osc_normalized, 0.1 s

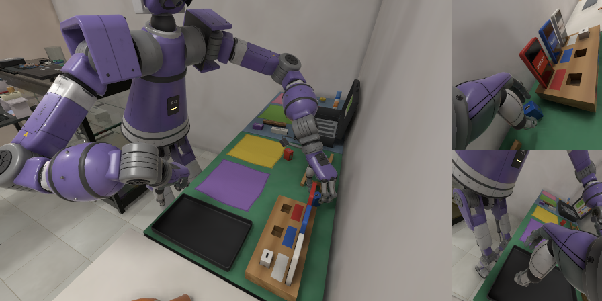R 260 -192 917, -17 -4 -99, -25 97 1, 64, tips 15 8 124, 24 86 126, 6 87 125, -10 41 66. L 556 150 847, 11 -5 -99, -89 44 -12, 42, tips 15 -18 125, 24 -75 125, 6 -75 125, -10 -41 66. Base. Camera 678 -409 1351, -57 61 -55, 74 67 -2

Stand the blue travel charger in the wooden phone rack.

[0.000, 0.000, 0.000, 0.000, 0.000, 0.000, -0.33, 0.000, 0.000, 0.000, 0.000, 0.000, 0.000, 0.000, 0.000, 0.000, 0.000, 0.000, 0.000, -0.002, 0.000, -0.006, 0.000, 0.000, 0.000, 0.12, 0.000, 0.000, 0.000, 0.000, 0.000, 0.000, 0.000, 0.000, 0.000, 0.000, 0.000, 0.000, 0.000, 0.000, 0.000]
